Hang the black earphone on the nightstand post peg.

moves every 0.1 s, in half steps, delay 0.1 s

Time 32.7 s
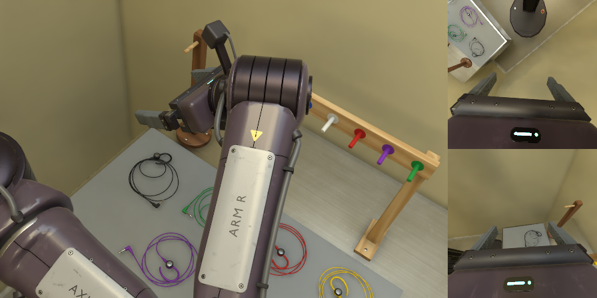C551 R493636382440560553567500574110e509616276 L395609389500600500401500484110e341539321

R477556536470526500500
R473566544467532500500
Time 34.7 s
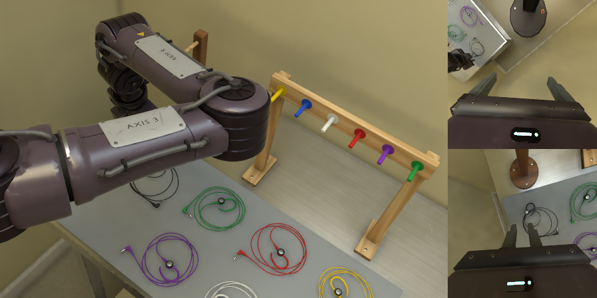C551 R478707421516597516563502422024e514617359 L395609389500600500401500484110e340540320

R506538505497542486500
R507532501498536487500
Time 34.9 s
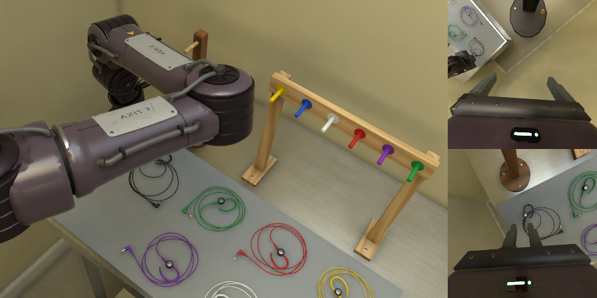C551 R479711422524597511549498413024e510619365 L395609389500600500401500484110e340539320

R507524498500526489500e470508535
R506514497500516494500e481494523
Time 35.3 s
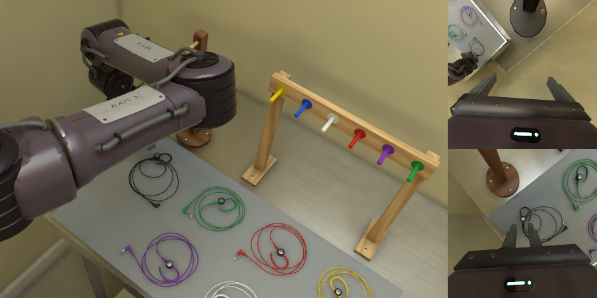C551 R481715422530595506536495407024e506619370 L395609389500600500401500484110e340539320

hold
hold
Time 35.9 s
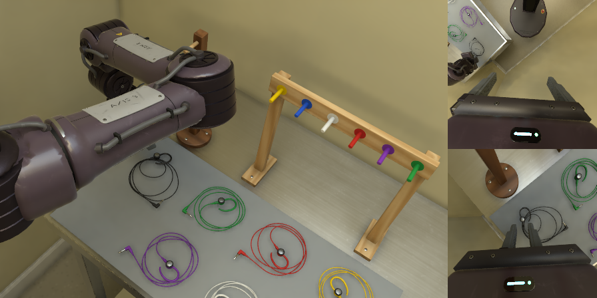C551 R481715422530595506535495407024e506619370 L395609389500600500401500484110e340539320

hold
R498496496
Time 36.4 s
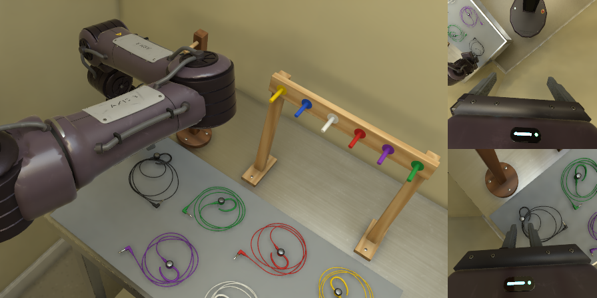C551 R481715422530595507535495407024e506619370 L395609389500600500401500484110e340539320

R506520500e491502510
R510534501497498500500e488498513
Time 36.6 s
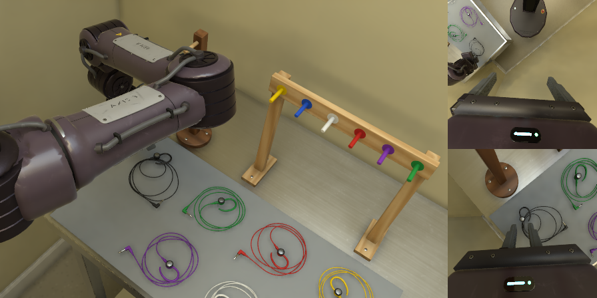C551 R481717422531595506535494407024e505619371 L395609389500600500401500484110e340539320

R513540504496498499500
R513540501
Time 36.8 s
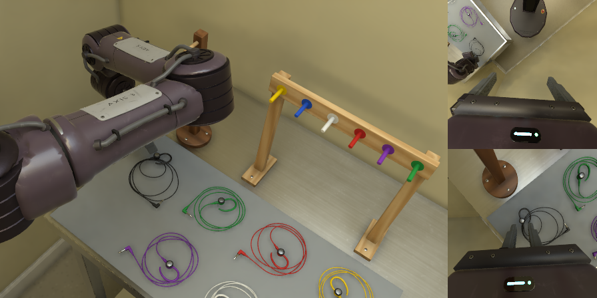C551 R483721423531595505536493407024e504620372 L395609389500600500401500484110e340539320

R510534498
R507520498
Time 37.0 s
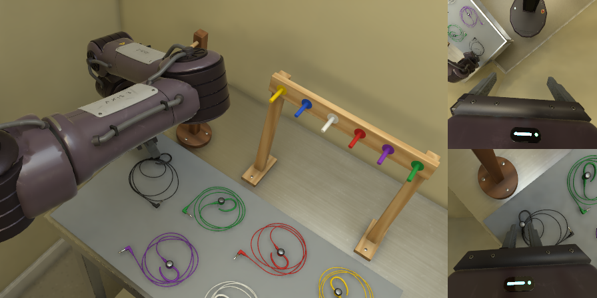C551 R484726423531595504536492407024e503621373 L395609389500600500401500484110e340539320

R503510497
R500504497
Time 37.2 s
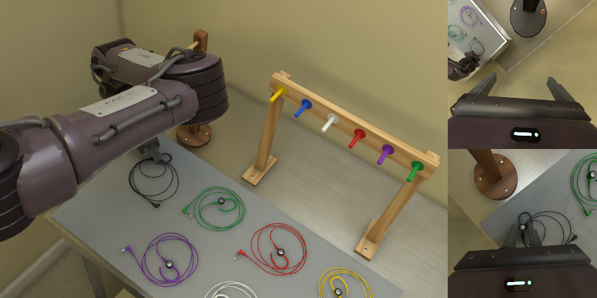C551 R485728423531595504536492407024e503622373 L395609389500600500401500484110e340539320

hold
hold
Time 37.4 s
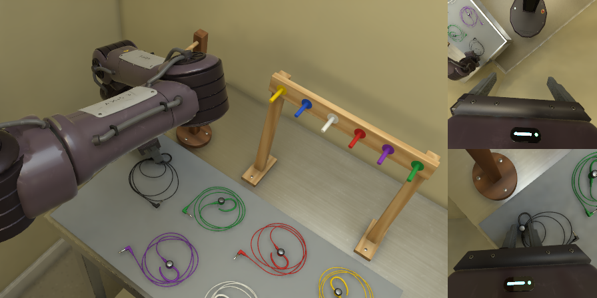C551 R485728423531595504536492407024e503622373 L395609389500600500401500484110e340539320

R500498497500500500484
hold
hold
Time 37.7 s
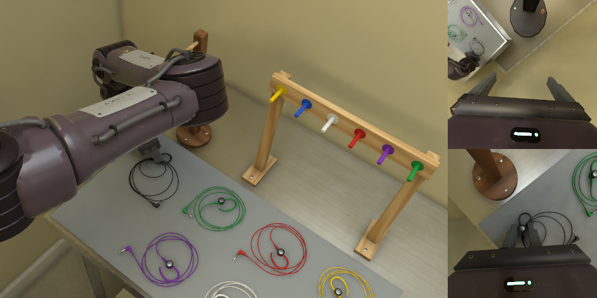C551 R485728423531595504536492407024e503622372 L395609389500600500401500484110e340539320

R497498497
hold
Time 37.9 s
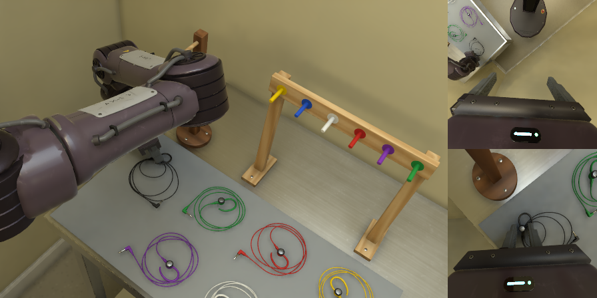C551 R485728423531595504536492407017e503622373 L395609389500600500401500484110e340539320

hold
hold
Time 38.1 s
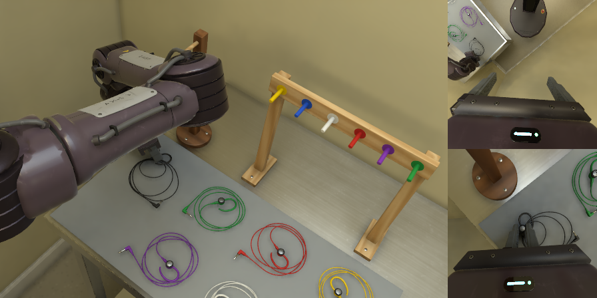C551 R485728423531595504536492407015e503622373 L395609389500600500401500484110e340539320

hold
R500488497
R497476497503498500500
R496460499508488500500
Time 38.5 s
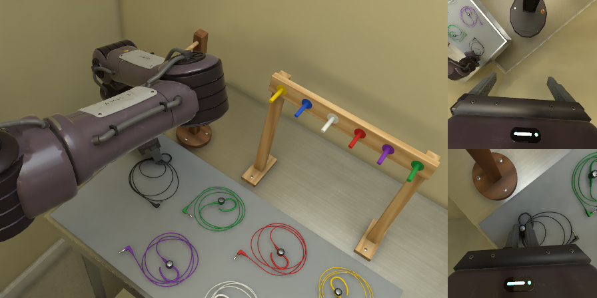C551 R485727423531595504536492407015e504621372 L395609389500600500401500484110e340539320

R496448499513478501500
R496440499518470501500
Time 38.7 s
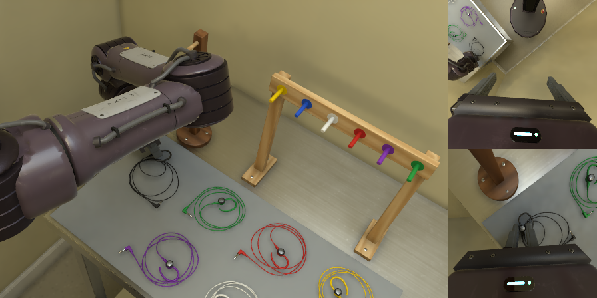C551 R485722423530595510542496409015e508619368 L395609389500600500401500484110e340539320

R494436497524462500500
R493434496524460498500
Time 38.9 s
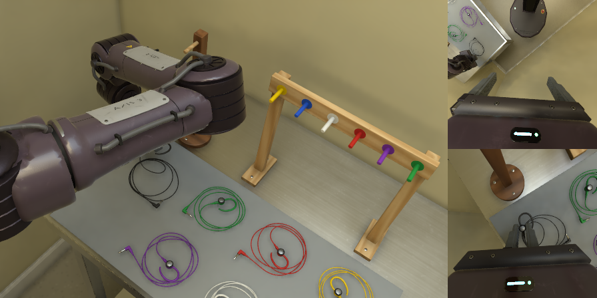C551 R484715423528594521554503416015e514616360 L395609389500600500401500484110e340539320

R491434495524460495500
R493434496527460492500
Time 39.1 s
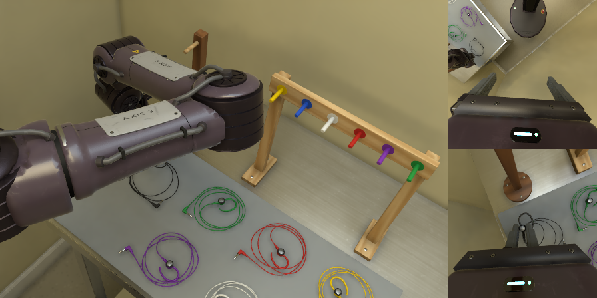C551 R484708423525591534566510426015e518615351 L395609389500600500401500484110e340539320

R494438495526462489500
R495442493524466486500
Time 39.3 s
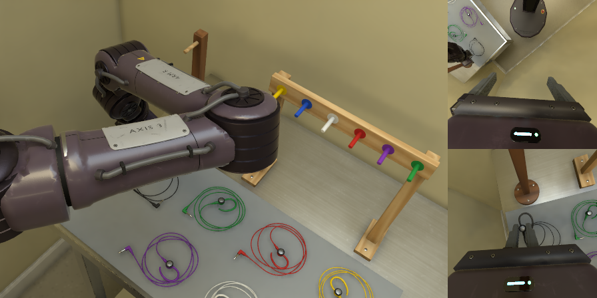C551 R483701422522586547577514438015e522614341 L395609389500600500401500484110e340539320

R495448493522468488500
R495454493521470486500
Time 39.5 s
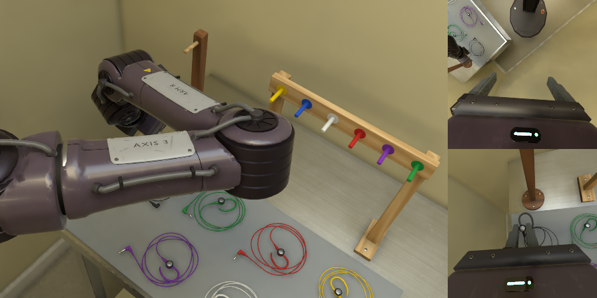C551 R483695422520580556585514449015e523614332 L395609389500600500401500484110e340539320

R498458493521474484500e508502426
R500462494519476485500
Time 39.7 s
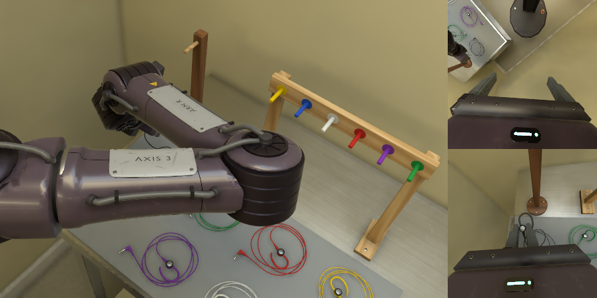C551 R482690421518574564591513460015e524614324 L395609389500600500401500484110e340539320

R500462494519478485500
R501466493518480484500
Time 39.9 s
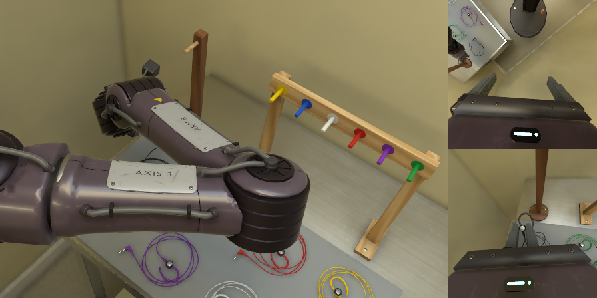C551 R483686421516568571595510469015e524613316 L395609389500600500401500484110e340539321

R503466494519482482500
R503468497519482482500
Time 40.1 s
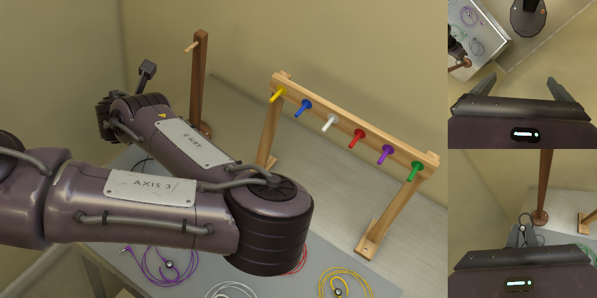C551 R483683420515563577597505476015e524612311 L395609389500600500401500484110e340539321

R503468497520484481500
R506468497522486479500
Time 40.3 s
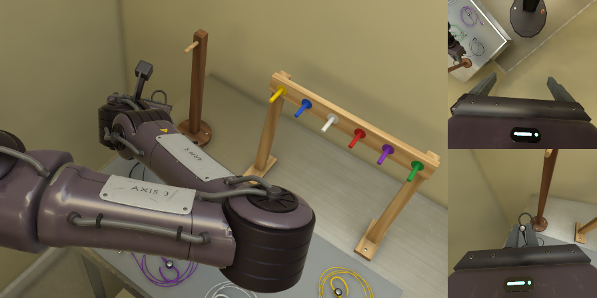C551 R484679420514556582599500483015e523610308 L395609389500600500401500484110e340539321

R507468498520486478500
R508468500522486476500e497496494
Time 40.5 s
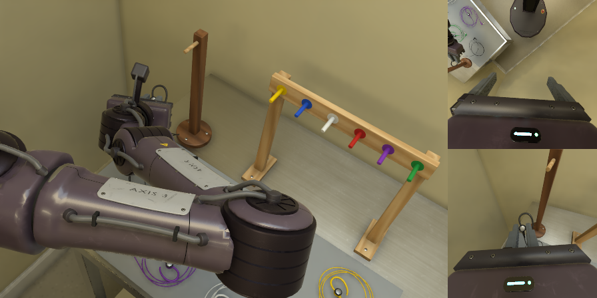C551 R485676420514548586599493488015e523609306 L395609389500600500401500484110e340539321

R508468500524486474500e500500503
R511468502527488471500e505502518
